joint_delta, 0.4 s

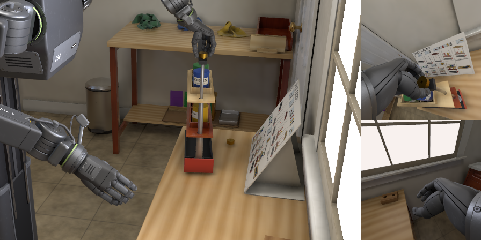R joints 75 102 -124 136 -25 -34 161, 371 -330 303, 46 54 -71, 77 -64 0, 24, tips 13 21 104, 18 58 106, 3 58 105, -11 58 103, -23 60 91. L joints 134 66 -141 131 58 -76 102, 454 308 423, 0 0 -100, -83 -55 0, 30, tips 13 -18 105, 18 -61 106, 4 -60 105, -10 -56 102, -23 -57 92. Torso joints 923. Base. Camera 633 -1278 889, -14 91 -40, 99 16 2

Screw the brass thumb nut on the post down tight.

L499499501500499498507507t500504500i499497500m500497500r500492500l500491500
